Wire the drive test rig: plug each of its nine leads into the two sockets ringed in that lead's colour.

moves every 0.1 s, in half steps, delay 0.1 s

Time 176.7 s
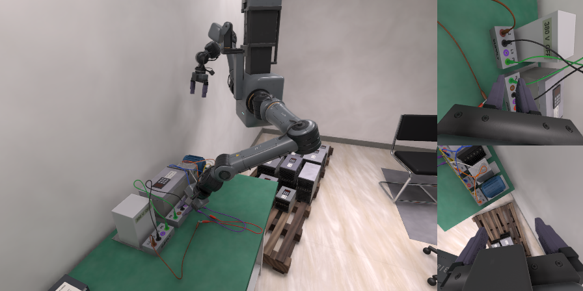C526 R465586600484598492426493567094e515509675 L460666435447584514432449553025e566580423

L540542552524462436500
L536556547519464436500
L526568537513472440500e381514500
L518576526506482447500e381516511
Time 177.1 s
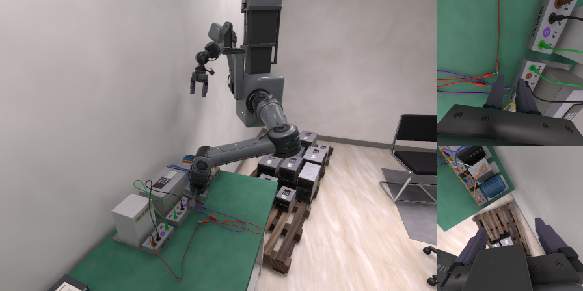C526 R465586600484598492426493567094e515509675 L468675444481596518407476528025e552582422

L508566512504490463500e403518514
L506552506502496476500
L503526501500500489500
hold
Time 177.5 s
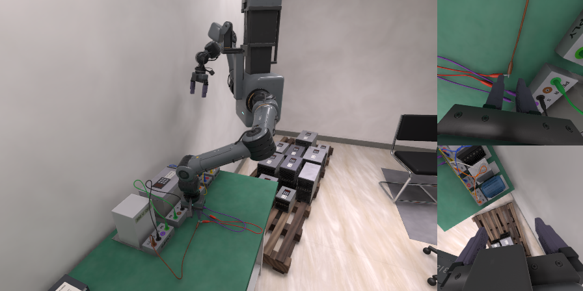C526 R465586601484598492426493567094e515509675 L470688447504598520402500522025e531586424

hold
hold
L501512502500500500500
L501528502
L501540502500498500500
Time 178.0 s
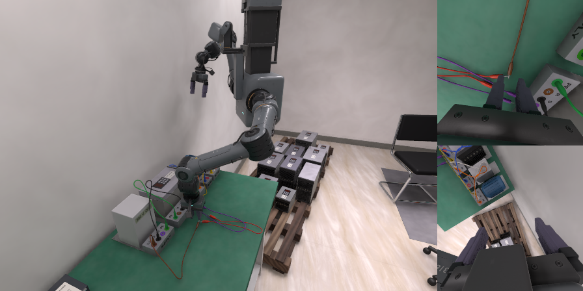C526 R465586600484598492426493567094e515509675 L470690447505598520402500522025e530587425

L500546500
L500544500
L500540500
L500530500
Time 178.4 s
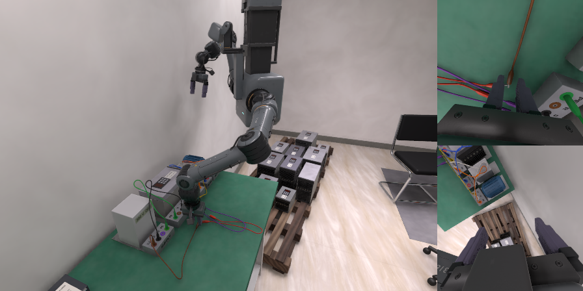C526 R465586600484598492426493567094e515509675 L470699447505598520402500521025e528590426

L500520500
L500510500
hold
hold
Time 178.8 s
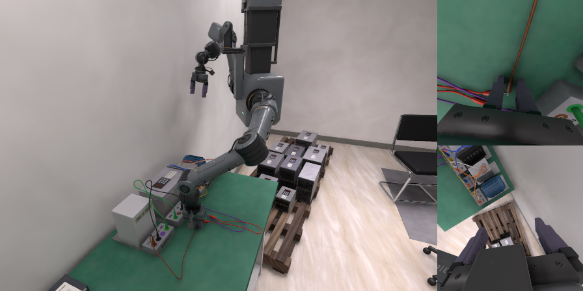C526 R465586600484598492426493567094e515509675 L470703447504598520402500521025e526592426

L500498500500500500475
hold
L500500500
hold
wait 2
